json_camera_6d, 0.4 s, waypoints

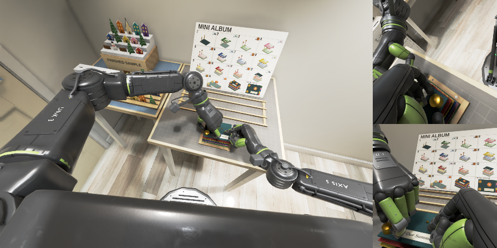R 164 38 555, -61 0 79, 25 -95 19, 0, tips 21 44 80, 17 50 125, 6 44 74, -10 40 66, -22 39 60. L 85 35 567, 1 55 84, -74 -55 37, 18, tips 17 -24 107, 17 -70 108, 6 -43 74, -10 -40 66, -21 -39 59. Base. Head 5 57. Camera 548, 0 -55 -83
{"right": {"position": [0.164, 0.038, 0.555], "rotation": [-0.750, -0.308, -0.585, 0.245, -0.951, 0.187], "gripper": 0.000, "thumb": [0.021, 0.044, 0.080], "index": [0.017, 0.050, 0.125], "middle": [0.006, 0.044, 0.074], "ring": [-0.010, 0.040, 0.066], "little": [-0.022, 0.039, 0.060]}, "left": {"position": [0.085, 0.035, 0.567], "rotation": [-0.667, 0.626, -0.404, -0.745, -0.554, 0.371], "gripper": 0.018, "thumb": [0.017, -0.024, 0.107], "index": [0.017, -0.070, 0.108], "middle": [0.006, -0.043, 0.074], "ring": [-0.010, -0.040, 0.066], "little": [-0.021, -0.039, 0.059]}, "base": [0.000, 0.000, 0.000], "head": [0.086, 0.987]}

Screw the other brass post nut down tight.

{"right": {"position": [0.164, 0.039, 0.557], "rotation": [-0.752, -0.311, -0.581, 0.246, -0.950, 0.191], "gripper": 0.000, "thumb": [0.021, 0.044, 0.080], "index": [0.016, 0.056, 0.126], "middle": [0.006, 0.044, 0.074], "ring": [-0.010, 0.040, 0.066], "little": [-0.022, 0.039, 0.060]}, "left": {"position": [0.085, 0.035, 0.567], "rotation": [-0.666, 0.626, -0.405, -0.746, -0.554, 0.370], "gripper": 0.010, "thumb": [0.018, -0.029, 0.106], "index": [0.018, -0.065, 0.108], "middle": [0.006, -0.043, 0.074], "ring": [-0.010, -0.041, 0.066], "little": [-0.021, -0.039, 0.059]}, "base": [0.000, 0.000, 0.000], "head": [0.086, 0.987]}
